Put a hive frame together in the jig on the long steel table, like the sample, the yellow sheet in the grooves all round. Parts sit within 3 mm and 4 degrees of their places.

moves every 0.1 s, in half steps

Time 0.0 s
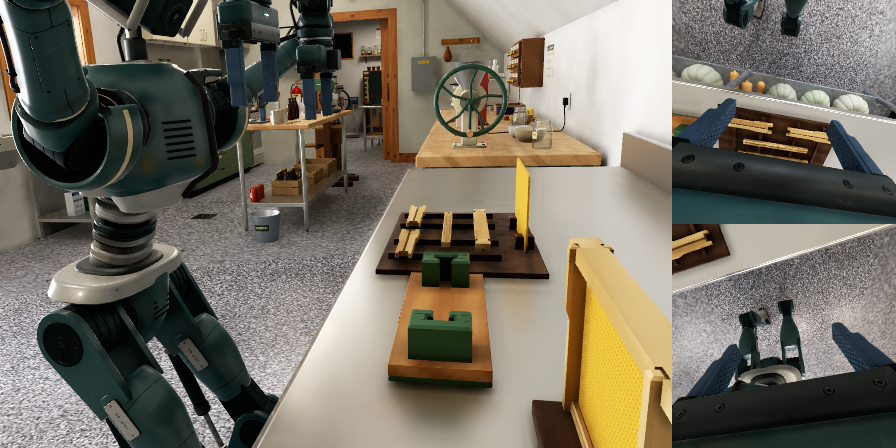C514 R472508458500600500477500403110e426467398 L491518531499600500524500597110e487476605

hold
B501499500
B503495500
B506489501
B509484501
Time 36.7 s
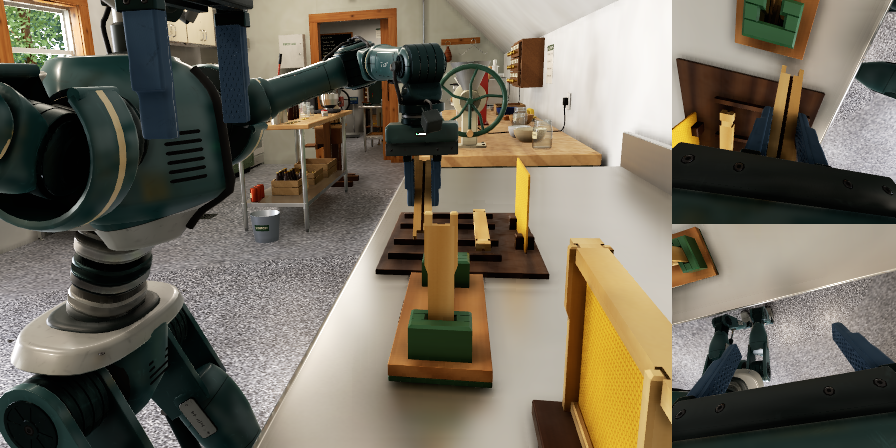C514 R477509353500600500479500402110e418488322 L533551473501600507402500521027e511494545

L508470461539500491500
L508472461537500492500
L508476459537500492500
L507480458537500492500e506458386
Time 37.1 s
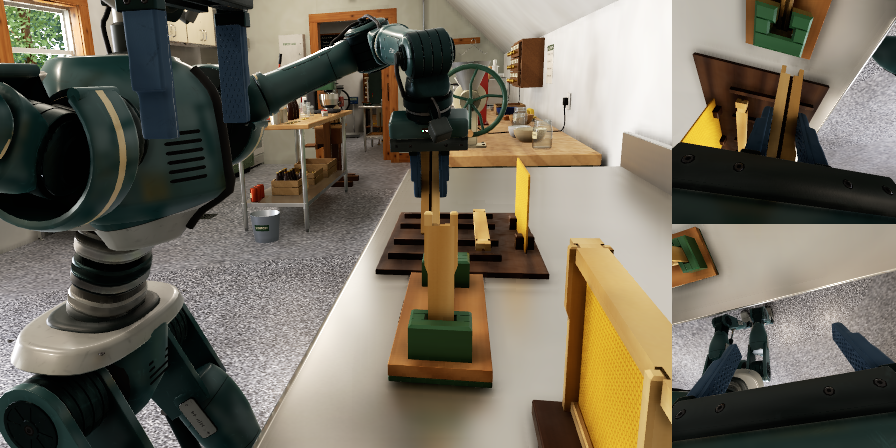C514 R477508353500600500479500402110e418488322 L535545465507594534402500521027e517486523

L507486456539500491500e490448379
L509490455539500491500e478452372
L509496455537500492500e474470373
L509500455535500492500e474492383
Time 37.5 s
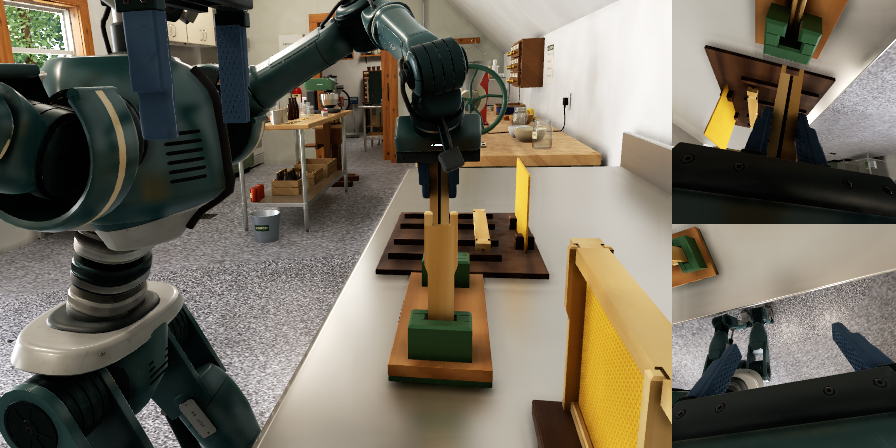C514 R477508353500600500479500402110e418488322 L536544456512580559402500520027e514477497

L508504461529500494500e481512404
L506510472521500493500
L503514485513500495500
L501516494
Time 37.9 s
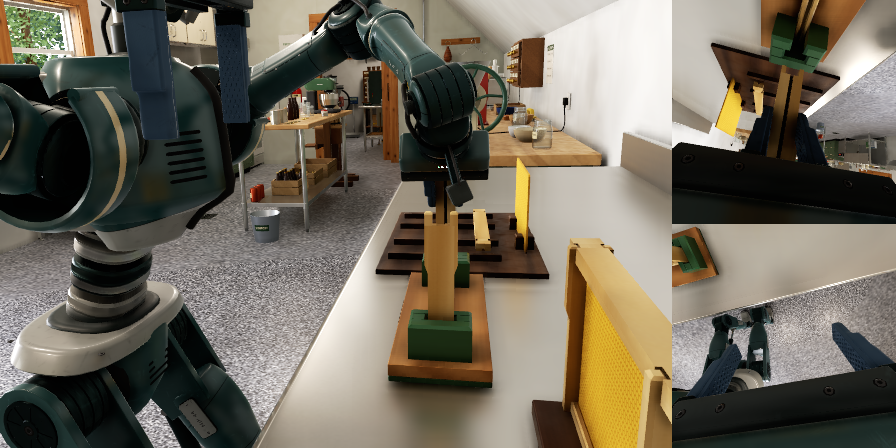C514 R477509353500600500479500402110e418488322 L537545451514571569402500520027e511480481

L500512498
hold
L500502500
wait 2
L500502500500500502500
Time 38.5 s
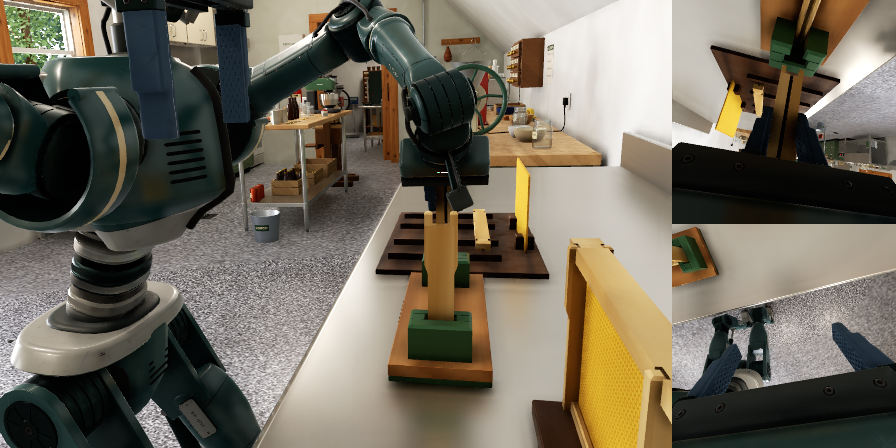C514 R477509353500600500479500402110e418488322 L538547451515570569402500520027e511481480

L500508500
L500512500498502502500
L502512500
L500510500
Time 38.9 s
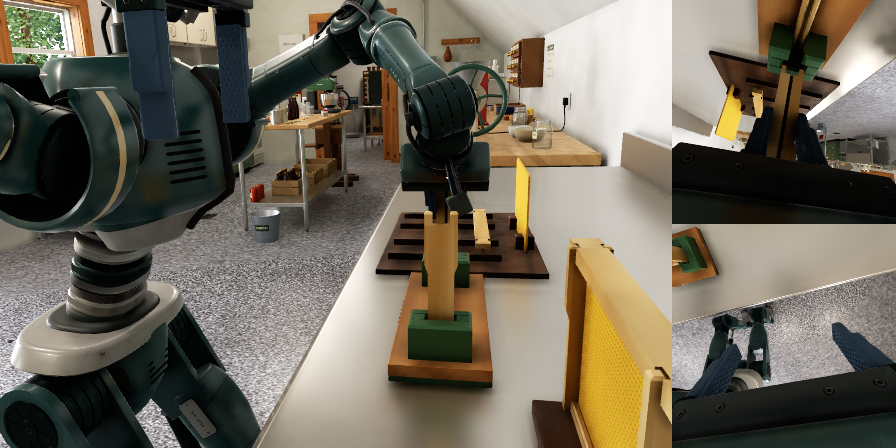C514 R477509353500600500479500402110e418488322 L538549451514571569402499521027e512482480

L500510500
L500512500
L500512500
L500512500
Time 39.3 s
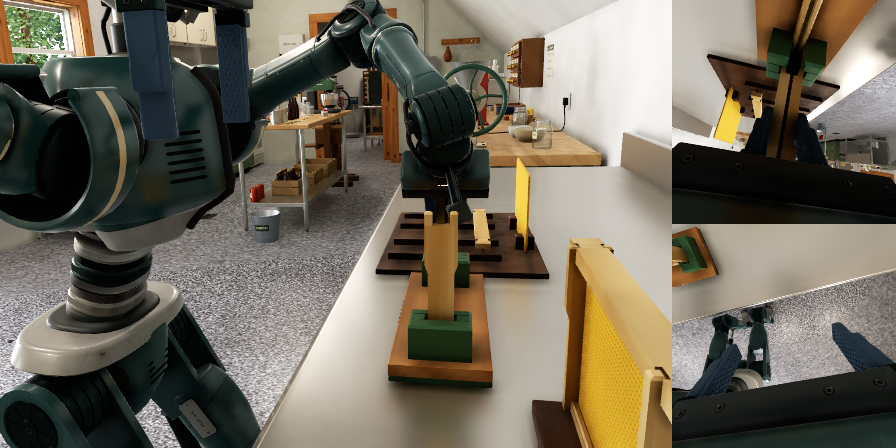C514 R477509353500600500479500402110e418488322 L538552451514571569402499521027e513484480

L500510500
L500510500
L500512498
L500512500
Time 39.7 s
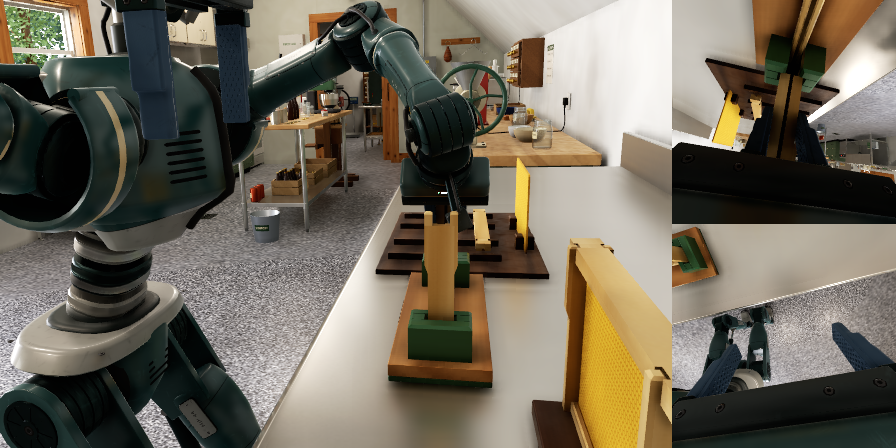C514 R477509353500600500479500402110e418488322 L538554450514571569402499521027e513485480

L500510500
L500510500
L500512500
L500512500
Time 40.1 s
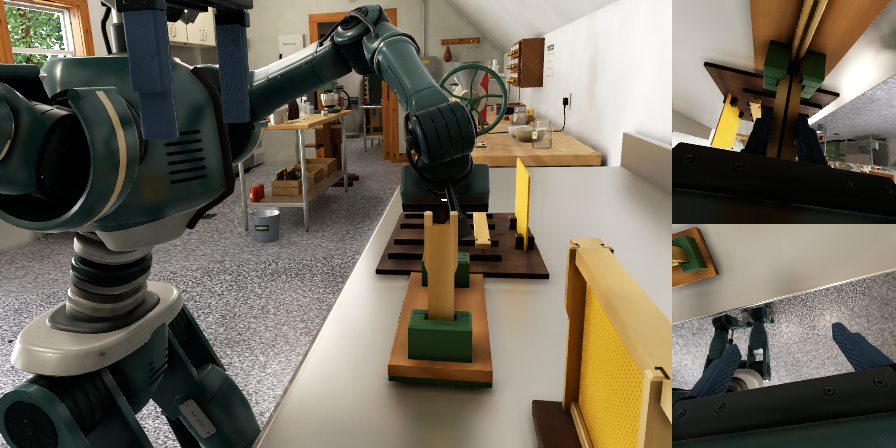C514 R477509353500600500479500402110e418488322 L538556451514571569402499521027e513486479

L500512500
L500510500
L500510500
L500510500
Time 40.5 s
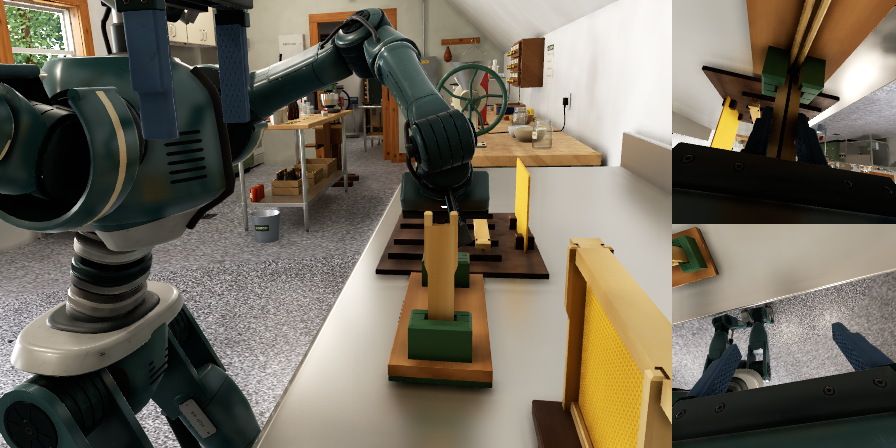C514 R477509353500600500479500402110e418488322 L538558451514571569402499521027e514487479

L500510500
L500510500
hold
hold
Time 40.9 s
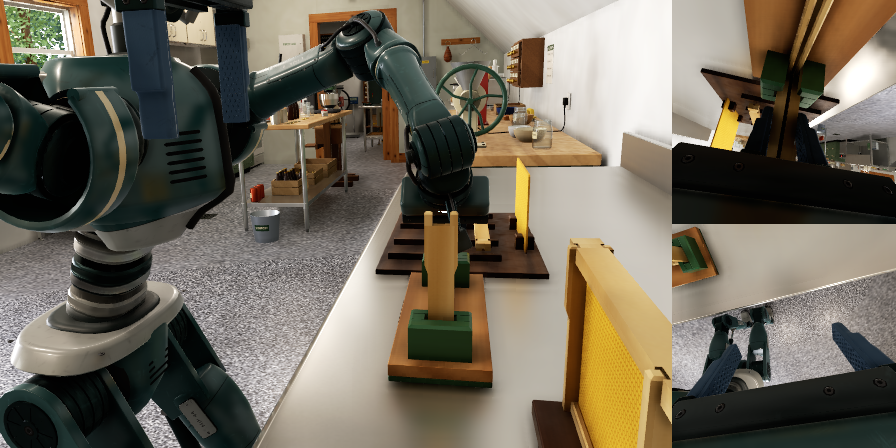C514 R477508353500600500479500402110e418488322 L538560451514571569402499521027e514488479

L500502500500500502523
hold
L498502500
hold
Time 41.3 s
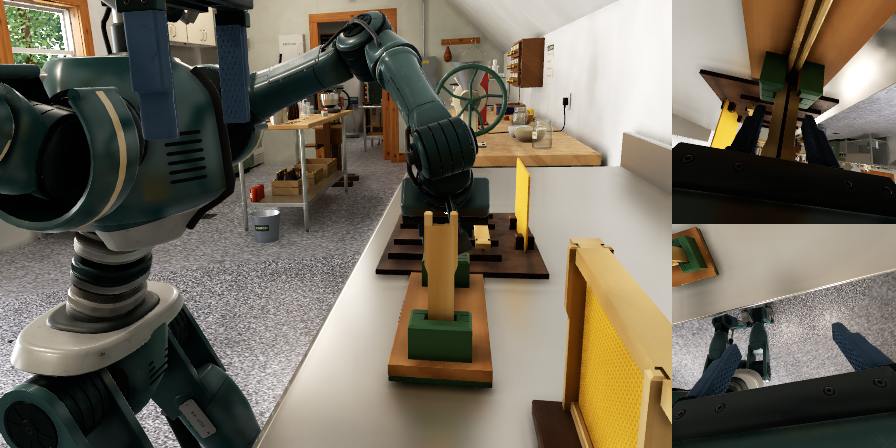C514 R477509353500600500479500402110e418488322 L537560451514571569402498521049e514489479

hold
hold
hold
hold
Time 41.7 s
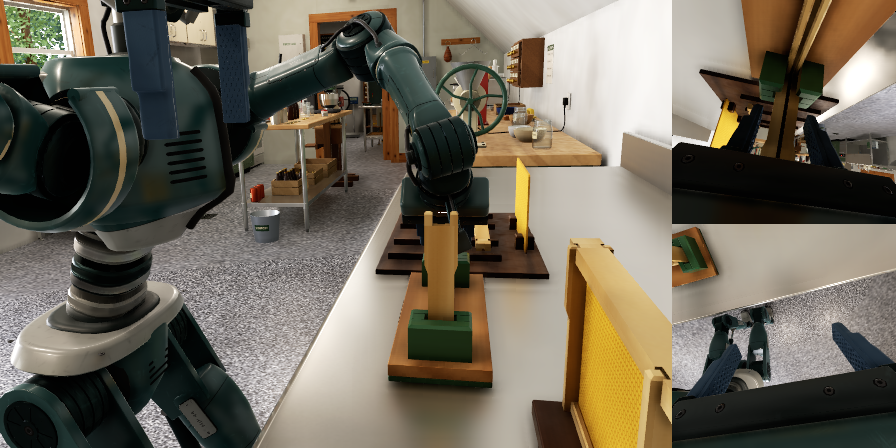C514 R477509353500600500479500402110e418488322 L537560451514571569402498521050e514489479

hold
hold
L498486490
L495470479
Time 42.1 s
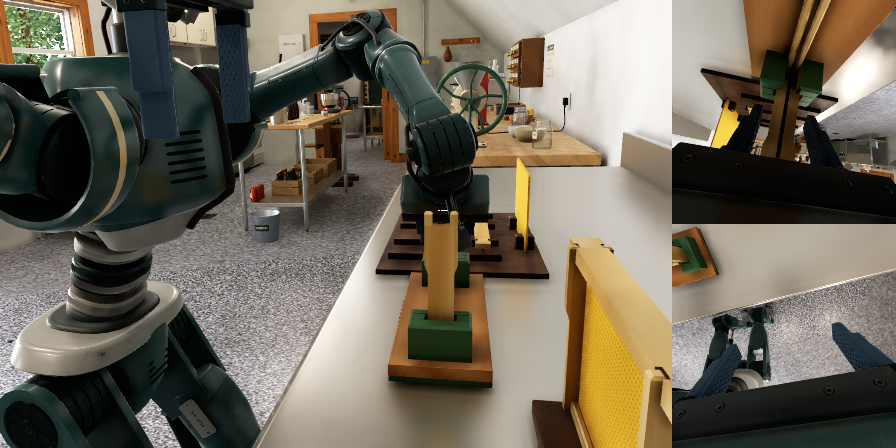C514 R477509353500600500479500402110e418488322 L537558449514571569402498521050e514488478

L493456469
L493446469498500500484
L497428476490500502500
L501412485482500504500e485446524
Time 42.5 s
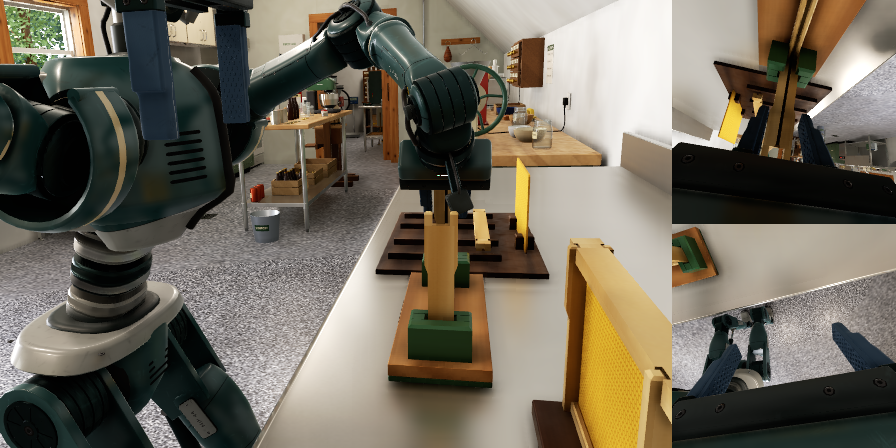C514 R477509353500600500479500402110e418488322 L536545444513574566402498521034e511484476

L503400495476500503500e477426534
L506398501472500504500e477428544
L518408519469498507500e490446568
L531428538465498508500
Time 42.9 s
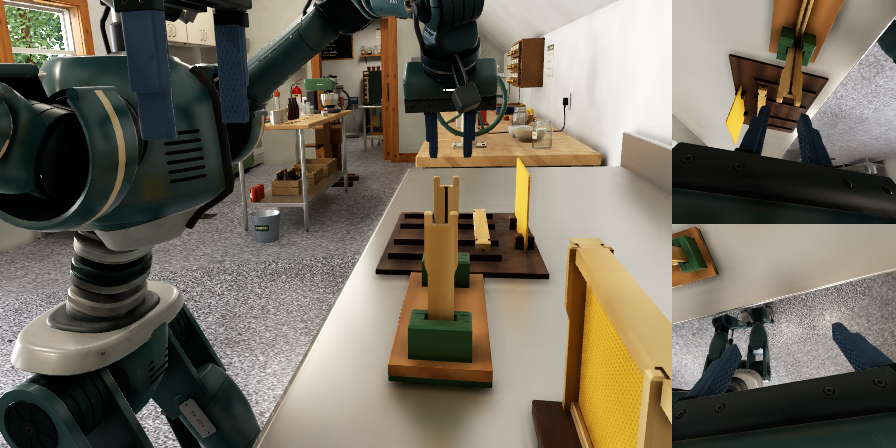C514 R477509353500600500479500402110e418488322 L539525445509587549402499521034e507470486

L546460562463500508500
L555486576463500508500
L560510585467500507500
L560524585471500506500
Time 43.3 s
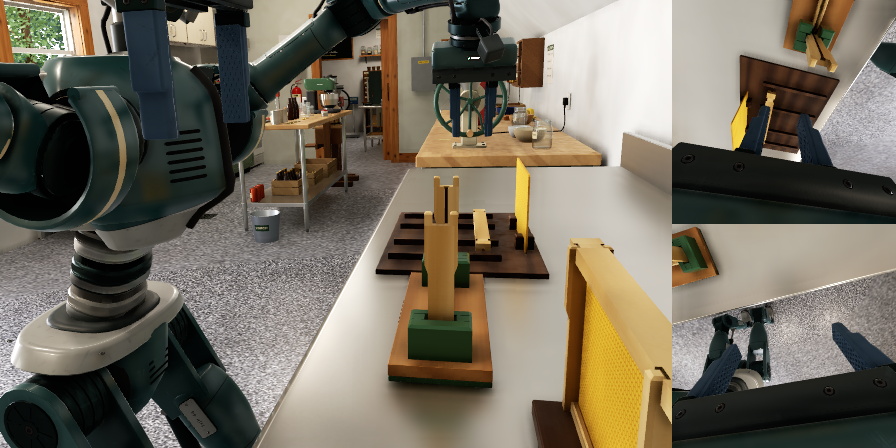C514 R477509353500600500479500402110e418488322 L550523461505597525402499521034e510470510

L558532586473500506500
L558532586473500506500e502534592
L558530586473500506500
L558528586473500506500
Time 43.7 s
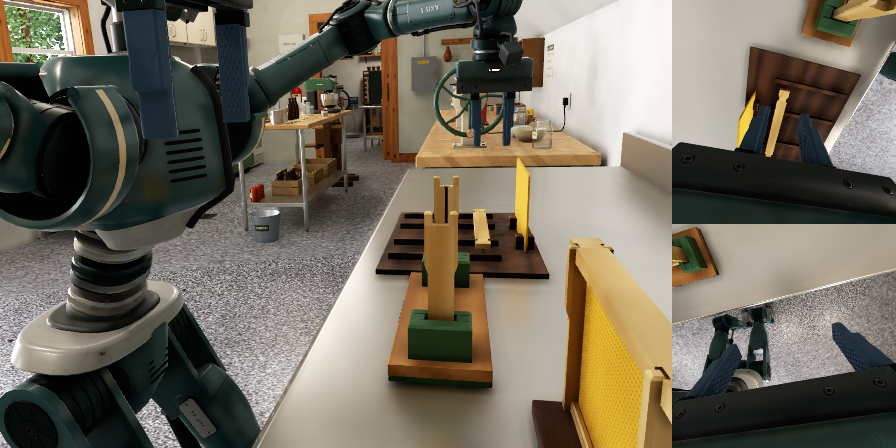C514 R477508353500600500479500402110e418488322 L562530479500600504402499521034e511477530

L560524585473500506500
L560522585472500504500
L558518588472498504500
L558516588475498506500
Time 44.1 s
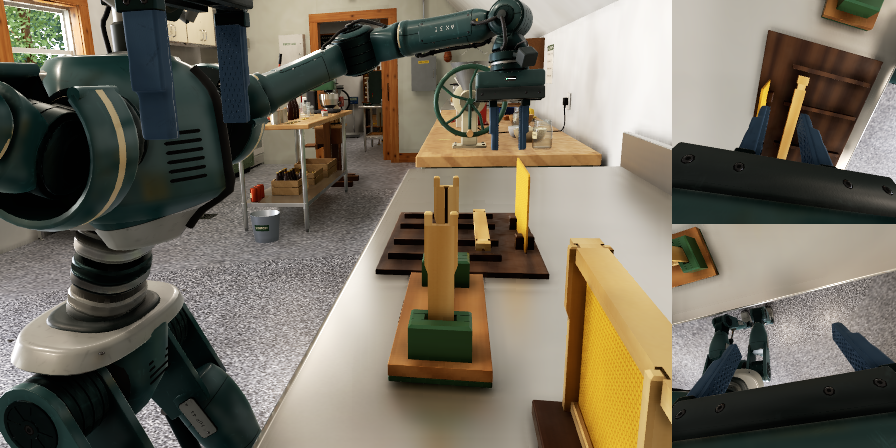C514 R477509353500600500479500402110e418488322 L575534497497599484402500520034e511487541

L555512584475500506500
L552510577477500505500
L539506559482500504500
L529506539488500503500
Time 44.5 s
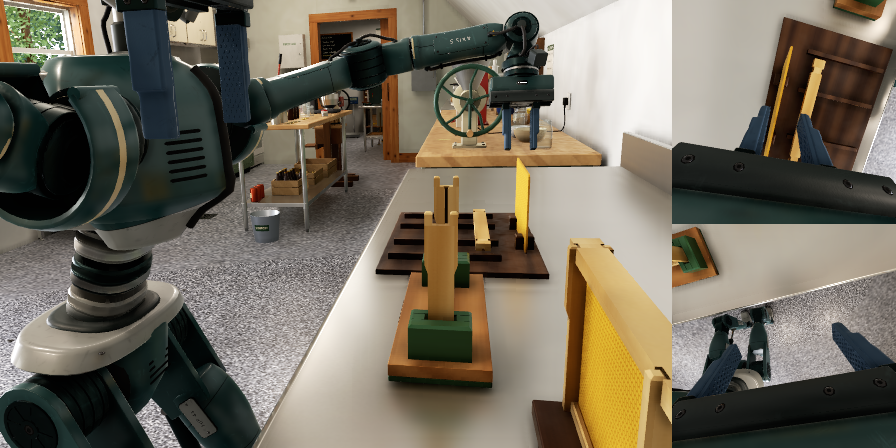C514 R477508353500600500479500402110e418488322 L584535511493595469402500520034e514494540

L517508521494500501500
L508508510
L503506503500500500500
L500502502
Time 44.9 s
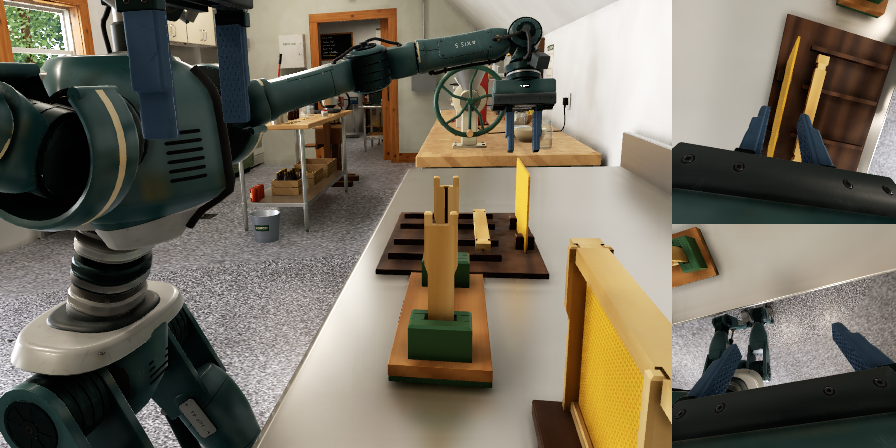C514 R477509353500600500479500402110e418488322 L586537514493594467402499520034e516496537

hold
hold
L500514498498500498500
L502532498498502498500
L502544500
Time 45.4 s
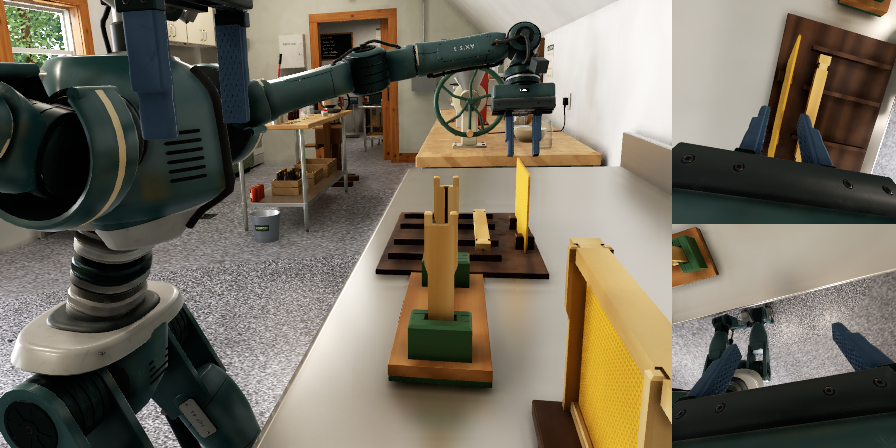C514 R477509353500600500479500402110e418488322 L586539513493594466402500521034e516497539

L502544500
L500540500
L500534498
L500524500
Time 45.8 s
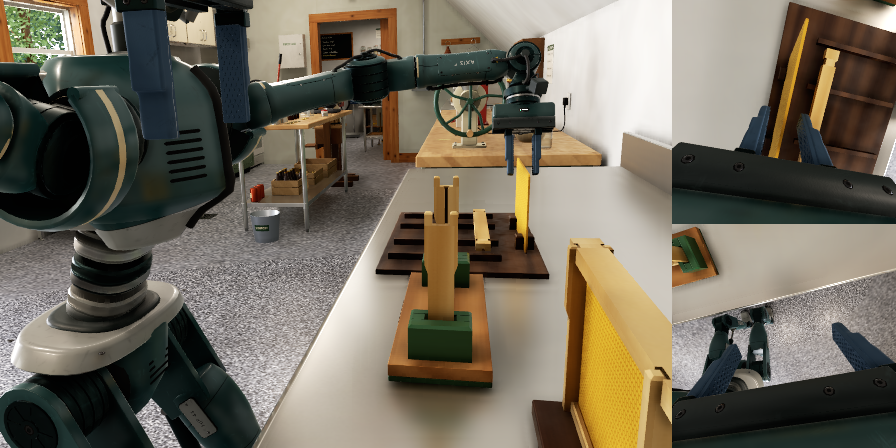C514 R477509353500600500479500402110e418488322 L586548513493594466402500521034e516501541

L500516500
hold
L500504500
hold
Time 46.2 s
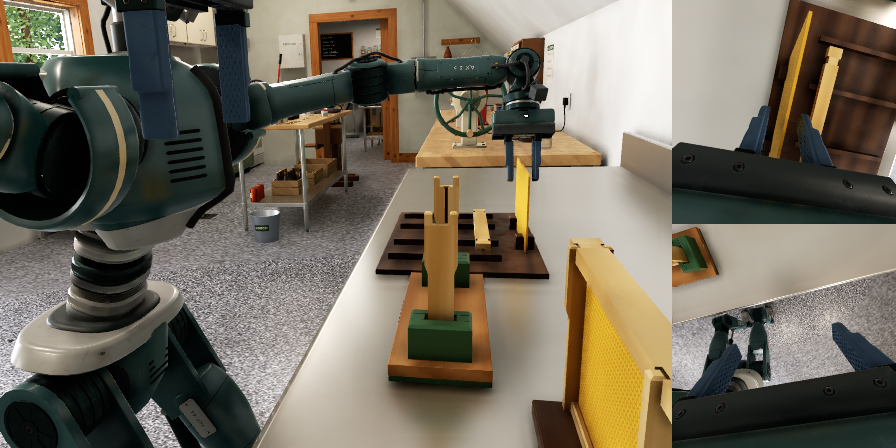C514 R477509353500600500479500402110e418488322 L586551513493594466402500521034e516502541

L500500500
L500498500498500500466
hold
hold
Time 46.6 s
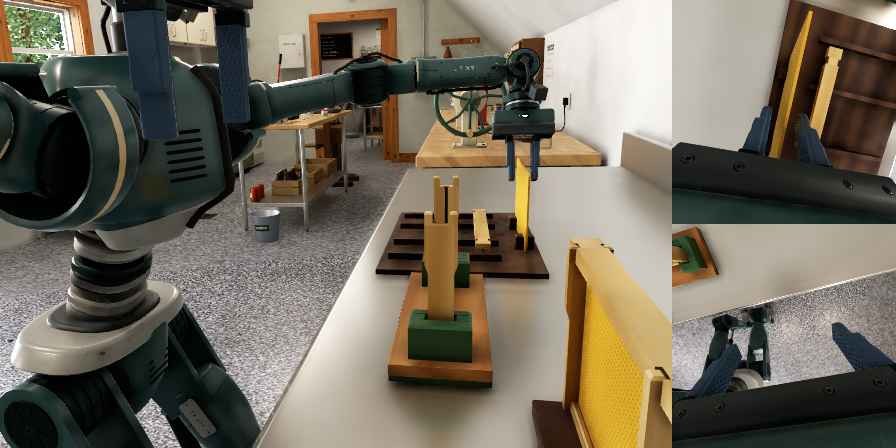C514 R477509353500600500479500402110e418488322 L586551513493593465402500521025e516502541

hold
hold
hold
L500498500
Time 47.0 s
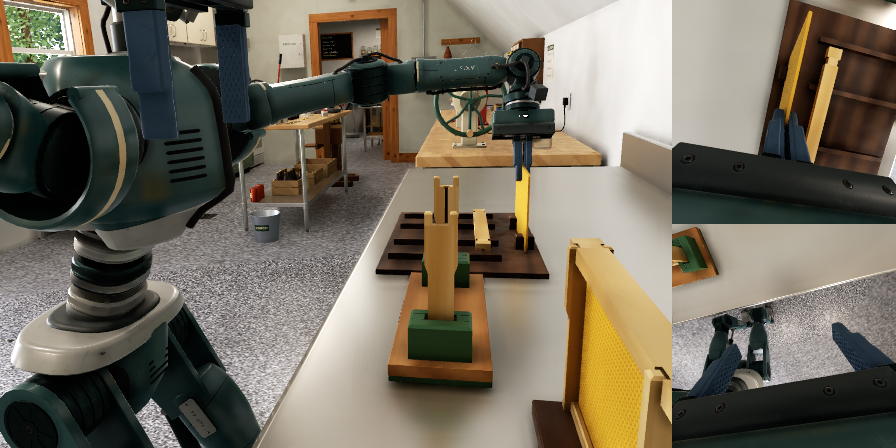C514 R477509353500600500479500402110e418488322 L586551513493593465402500521002e516502541

L500482500
L500464500
L499448496e498472490
L494442491e496464491
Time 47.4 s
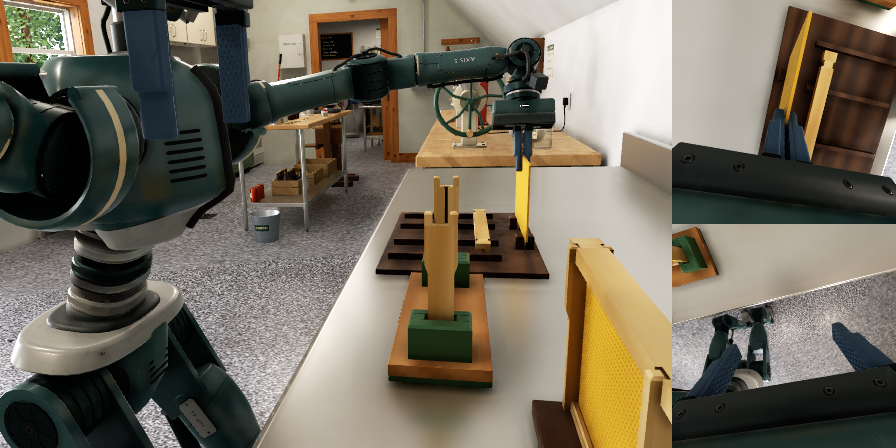C514 R477508353500600500479500402110e418488322 L586544513493593465402500521002e516499540

L481436471502500500500e487464505
L468436448e483466514
L458436431e477464517
L453440424
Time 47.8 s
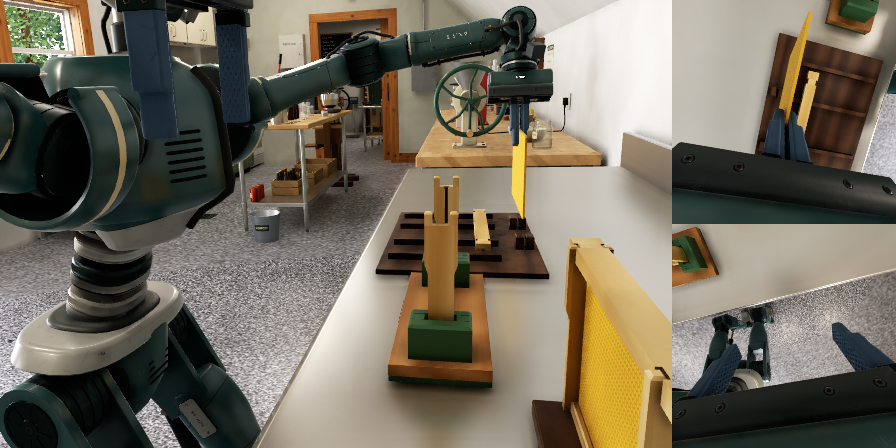C514 R477508353500600500479500402110e418488322 L580531504493594466402500521002e512491542

L450442421500500500500
L449442417
L449444415
L449446415
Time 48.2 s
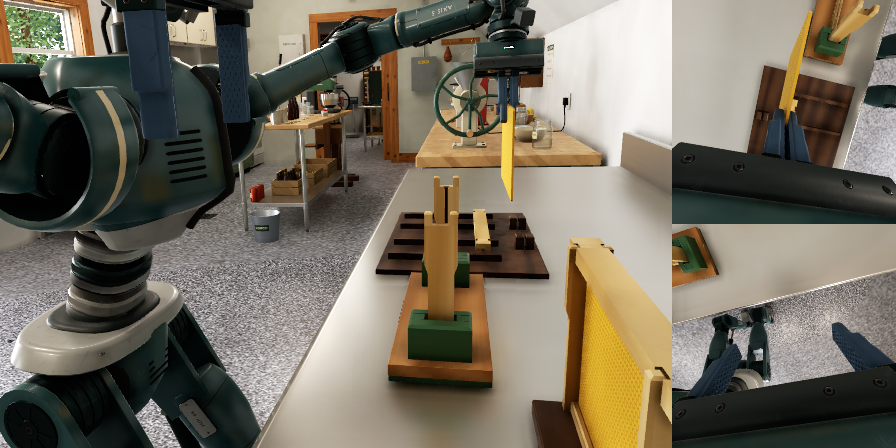C514 R477509353500600500479500402110e418488322 L570519487493594467402500521002e510485542

L451446416
L451446416e496462470
L451450415e494460464
L448452413
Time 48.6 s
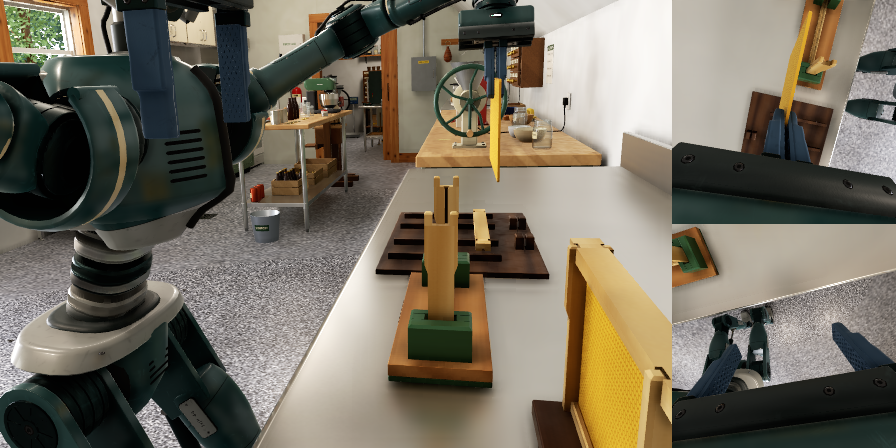C514 R477508353500600500479500402110e418488322 L559508469493594467402500521002e509477536

L448458411
L447462409
L447472407
L447482405
